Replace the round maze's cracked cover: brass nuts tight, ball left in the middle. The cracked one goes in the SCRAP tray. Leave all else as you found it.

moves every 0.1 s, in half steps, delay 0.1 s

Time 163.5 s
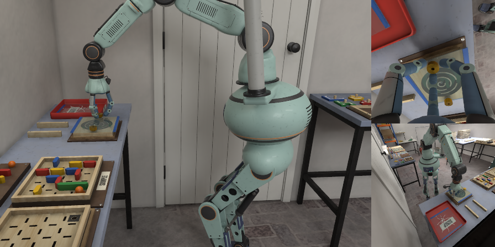C520 R415603554500600500586500448028t500478647i519511647m481511647e482486560

R500500500500434500500t500500499i495497500m505497500
R502500500500476500500t500499500i498499500m502500499
Rt500504499i496497498m506497497
Rt500509498i493495496m510495495
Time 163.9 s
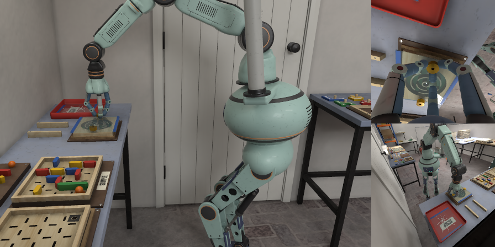C520 R415603554500600500599500487024t500479647i516510647m483509648e483486559

R498500500500508500500t500508497
R500500500500546500500
R500500500500588500500m508493496
R500500502500608502500
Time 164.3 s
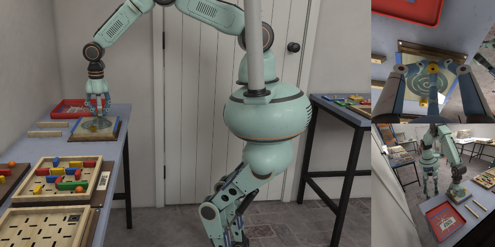C520 R415603554500600500593500464021t500481647i516509647m485510647e482486559

R500500502500610502500t500507497i492495496m508492495
R500500500500610500500t500508497i491494495m509492495
R500500500500610500500t500509496i490493494m511491494
R500500500500610500500
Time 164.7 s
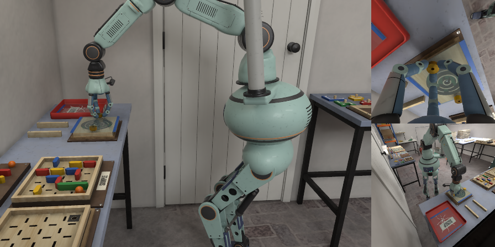C520 R415604554500600500536500407021t500481647i515509646m484509647e482486560

R502500500500612500500
R502500502500612500500m510491494
R502500502500608500500
R502500500500610500500
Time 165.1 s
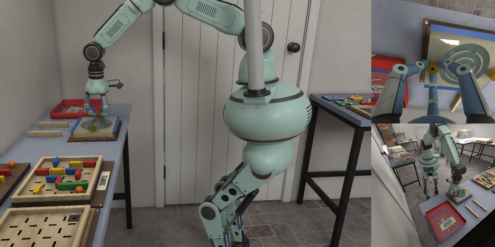C520 R415604554500600500464500407021t500481646i515509646m484509647e482486560

R502500500500610500500
R502500500500610500500
R502500500500610500500
R502500500500608500500
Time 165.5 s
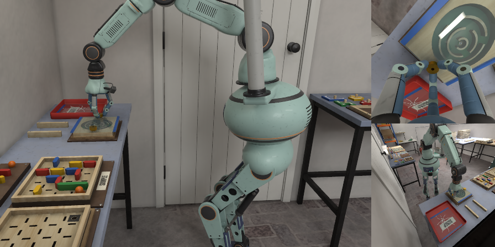C520 R415604554500600500403500475021t500481646i515509646m484509647e482486559

R502500500500608500500
R502500498500610500500
R502500498500612500500
R502500498500608500500i491493495m510490494
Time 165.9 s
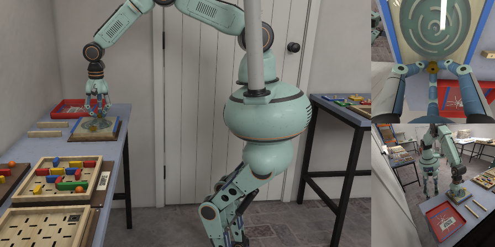C520 R415604554500600500417500555021t500481646i515509646m484509647e482486559

R502500498500608500500
R502500498500612500500
R502500498500610502500
R500500498500610502500
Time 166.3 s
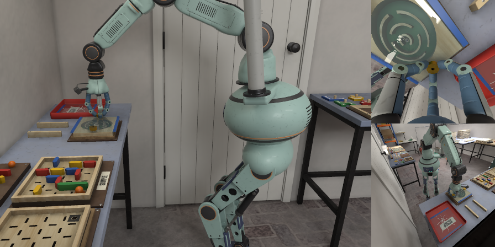C520 R415604555500600500485500599021t500481646i515509646m484509647e482486560

R500500498500610500500
R500500500500610500500
R500500500502608500500t500507498i493495497m507492496
R500500500502610500500t500502499i498498499m503497499
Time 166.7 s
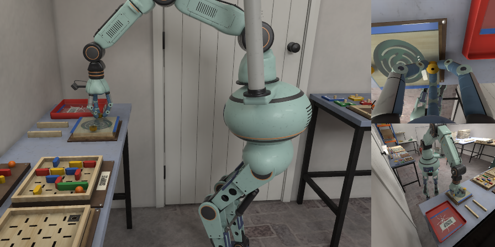C520 R415604554500600500563500578021t500481646i515509646m484509647e482486560

R500500500500602500500t500499500i501501500m499501500
R498500500500564500500t500497500i503502500m497502500
R498500500500524500500t500496500i504502500m496502500
Ri503502500
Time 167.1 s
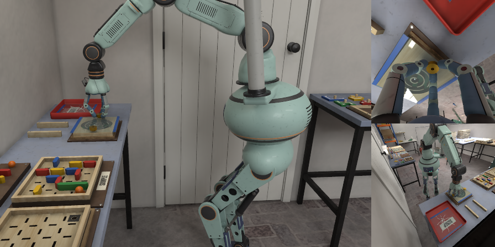C520 R415604554500600500596500529026t500478647i517510646m482511647e482486560

Rt500499500m497501500
R500500500500490500500i501501500
R500500500500452500500m499501499
R500500500500412500500i501500500
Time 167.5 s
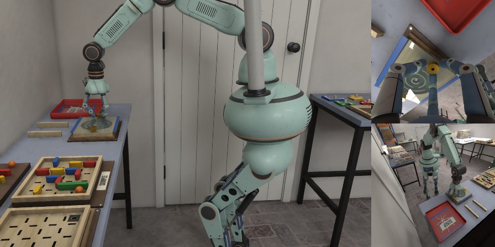C520 R415604554500600500593500536031t500476647i520512646m479512647e482486560

R500498500500394500500
R500498500500392500500
R500498500500390500500t500499500
R500500500500390500500
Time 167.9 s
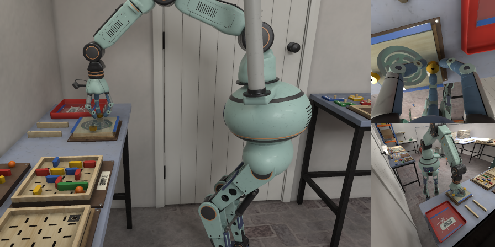C520 R415603554500600500540500591032t500477647i521512646m479512646e483486559

R502500500500392498500
R502500500500390498500
R500500500498388500500
R500500500498392500500
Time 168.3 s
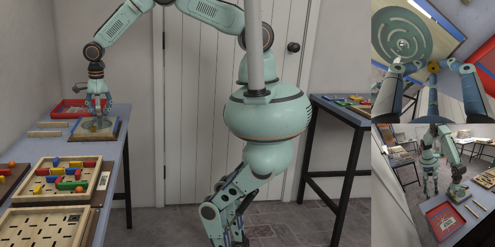C520 R415603554500600500460500592033t500476647i521512646m479512646e483486559

R500500500500390498500
R500500500500392498500
R500500500500392500500
R500500500500390500500
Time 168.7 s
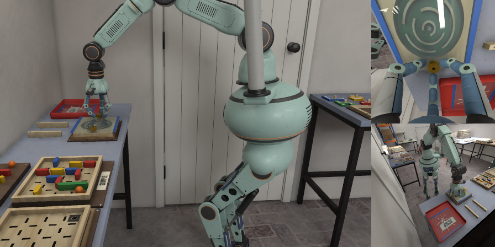C520 R415603554500600500405500532033t500476647i521512646m479512646e483486559

R500500500500390498500
R500500500498392498500
R500500500498392500500
R500500500500392500500
